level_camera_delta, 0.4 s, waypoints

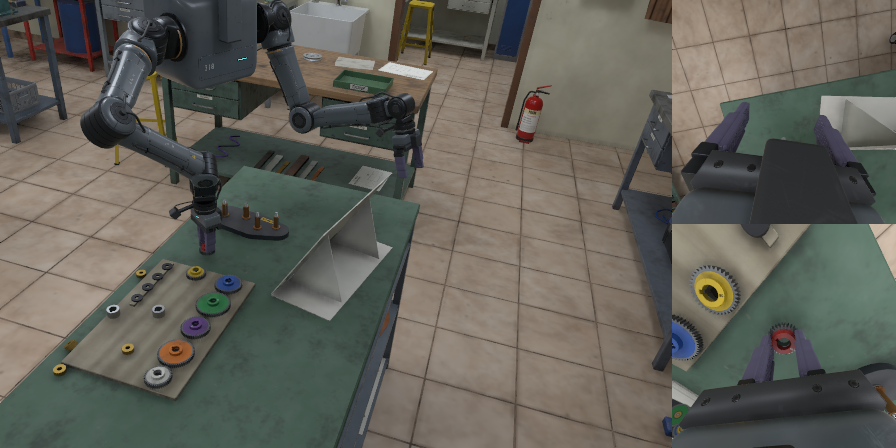R -310 983 1375, 0 100 0, -63 1 77, 31. L 311 805 1623, 27 94 -21, -61 0 -79, 94. Base. Camera 1031, 4 54 84, 100 -8 0

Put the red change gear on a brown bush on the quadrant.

R537427530499477500469 L500500500 B500500500
